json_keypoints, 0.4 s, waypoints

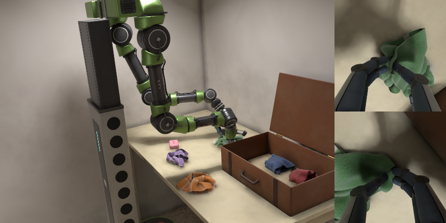R 477 -197 19, 0 0 -100, -69 -73 0, 7, tips 0 -13 145, 12 12 146, -12 11 147. L 551 -28 57, 3 -5 -100, 50 -86 6, 7, tips 0 11 146, 12 -14 147, -12 -12 147. Base. Camera -469 -1557 815, 38 87 -31, 90 -43 -9
{"right": {"points": [477.4, -196.8, 139.2, 486.7, -187.2, 19.1, 467.9, -207.1, 19.2], "thumb": [0.0, -12.8, 145.3], "index": [11.5, 12.5, 146.5], "middle": [-11.5, 10.9, 146.6]}, "left": {"points": [546.9, -21.6, 176.6, 557.5, -39.4, 57.6, 544.2, -16.4, 56.0], "thumb": [0.0, 10.8, 145.8], "index": [11.5, -13.5, 147.2], "middle": [-11.5, -12.4, 146.9]}, "base": [0.0, 0.0, 0.000]}

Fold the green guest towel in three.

{"right": {"points": [480.2, -194.8, 138.5, 487.0, -187.9, 18.5, 473.3, -202.4, 18.6], "thumb": [0.0, -5.6, 145.4], "index": [11.5, 5.1, 146.7], "middle": [-11.5, 3.3, 146.7]}, "left": {"points": [548.4, -23.6, 175.6, 557.2, -39.5, 56.6, 547.2, -22.3, 55.2], "thumb": [0.0, 6.2, 145.8], "index": [11.5, -4.4, 146.7], "middle": [-11.5, -4.1, 146.7]}, "base": [-0.1, -0.4, 0.000]}
